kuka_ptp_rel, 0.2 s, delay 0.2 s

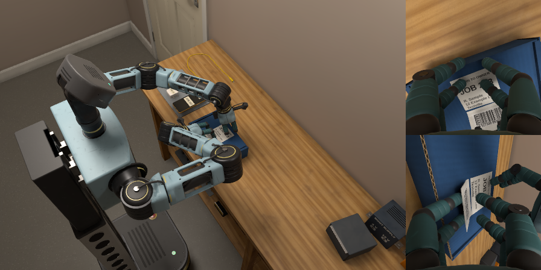R joints 88 11 -114 118 -149 93 -61, 449 4 98, 77 -4 -64, 64 -2 77, 15, tips 18 -21 131, 19 11 129, -19 12 129, -19 -19 131. L joints 71 12 -75 76 -119 86 -52, 548 -3 89, 20 -8 -98, -38 -92 0, 22, tips 19 19 131, 19 -19 131, -19 -19 131, -19 18 131. Torso joints 701. Base. Camera 26 -693 1252, 28 50 -82, 85 -53 -3

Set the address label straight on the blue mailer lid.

R: PTP_REL {A1 -0.01, A2 -0.10, A3 0.04, A4 0.17, A5 0.06, A6 0.23, A7 0.13}
R: GRIP(11.9)
R: SET_thumb({thumb_x 0.0, thumb_y 0.9, thumb_z -0.1})
R: SET_middle({middle_x 0.0, middle_y -1.1, middle_z 0.1})
L: PTP_REL {A1 0.00, A2 -0.03, A3 0.00, A4 -0.08, A5 0.01, A6 -0.02, A7 -0.04}
L: GRIP(22.5)
